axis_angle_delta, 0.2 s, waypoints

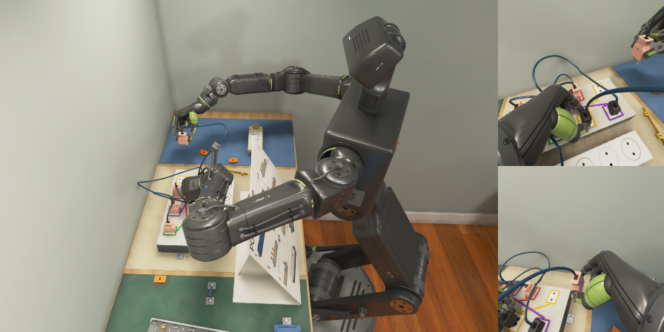R 615 36 962, -17 64 -75, 95 30 4, 17, tips 15 24 124, 15 67 126, 7 45 63, -10 43 55, -22 42 50. L 471 171 886, 11 -47 -87, -91 -40 10, 11, tips 15 -29 124, 16 -64 125, 7 -45 63, -10 -43 56, -22 -41 51. Base. Camera -23 814 1768, 31 -65 -70, -90 -44 1

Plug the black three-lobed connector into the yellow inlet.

right position: 0.0 0.0 0.0; gripper: 0.2; thumb: 0.2 2.0 -0.5; index: 0.3 -2.0 -0.7; middle: 0.0 0.0 0.0; ring: 0.0 0.0 0.0; little: 0.0 0.0 0.0
left position: 0.0 0.0 0.1; rotation: -0.91 -0.31 0.28 0.3; gripper: 0.0; thumb: 0.5 -3.9 -1.8; index: 0.8 4.0 -2.2; middle: 0.0 0.0 0.0; ring: 0.0 0.1 0.0; little: 0.1 0.1 0.1
base: 0.0 0.0 0.0
